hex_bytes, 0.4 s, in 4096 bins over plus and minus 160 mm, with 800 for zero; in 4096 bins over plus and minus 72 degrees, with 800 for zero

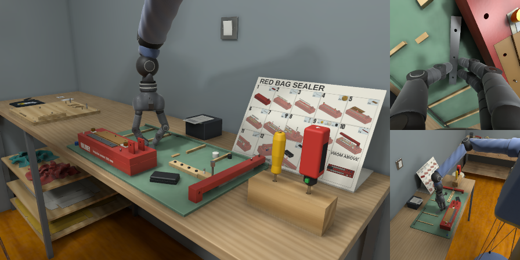R -161 354 993, 0 100 -6, -98 -1 -18, 12, tips 0 -18 176, 15 17 178, -15 16 178. Camera 406, 0 30 95, 100 0 0

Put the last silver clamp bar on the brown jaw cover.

8227FE7FD80780A800EB8800800800800800800800800800
